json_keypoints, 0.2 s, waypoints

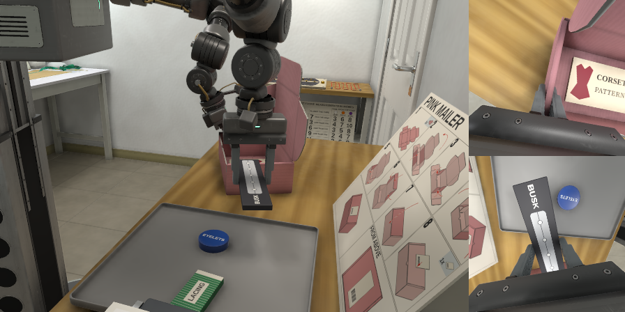R 493 -262 104, 0 0 -100, -100 -2 0, 49. L 470 116 44, 42 3 -91, 7 -100 0, 9. Base. Camera 430 -897 383, 4 94 -35, 100 -4 3
{"right": {"points": [493.2, -262.2, 223.7, 527.9, -261.9, 103.7, 458.6, -263.0, 103.7]}, "left": {"points": [419.3, 112.3, 152.2, 471.2, 101.6, 43.6, 469.1, 130.4, 43.6]}, "base": [0.0, 0.0, 0.000]}

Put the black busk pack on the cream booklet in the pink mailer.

{"right": {"points": [523.5, -206.6, 230.9, 558.0, -204.9, 111.1, 490.5, -209.4, 110.7]}, "left": {"points": [419.0, 112.5, 151.9, 470.9, 106.3, 43.4, 469.4, 126.2, 43.4]}, "base": [0.1, 0.0, 0.000]}
